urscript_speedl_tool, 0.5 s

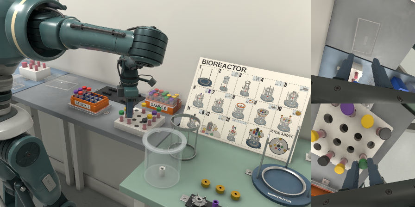R -79 504 927, -1 100 0, 26 0 -97, 19. L -480 376 1356, 0 100 0, -35 0 -94, 40. Base. Camera 578, 2 44 90, 100 -5 0

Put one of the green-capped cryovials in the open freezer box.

speedl(in_tool([-0.015, -0.020, -0.125, 0.01, 0.01, 0.00]), a=5) # right
rq_move(220) # right
speedl(in_tool([0.000, 0.000, 0.000, 0.00, 0.00, 0.00]), a=5) # left
rq_move(163) # left
set_base([0.000, 0.000, 0.000])
